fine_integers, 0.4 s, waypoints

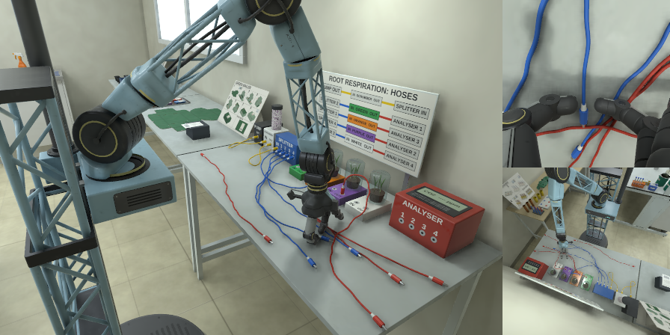R 597 -223 5, 9 -6 -99, 90 42 6, 22, tips 0 -24 158, 30 125 157, 0 21 160, -30 122 159. Base. Camera -23 -838 659, 46 78 -43, 86 -51 0
59726,-22294,488,16331,25554,18,2189,0,-2369,15780,3035,12499,15676,0,2150,16000,-3034,12215,15931,0,0,0

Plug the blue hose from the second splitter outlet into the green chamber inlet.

59718,-22323,477,16342,25554,27,1359,0,-1881,15791,3034,12499,15687,0,1650,16000,-3034,12515,15731,1,0,-1
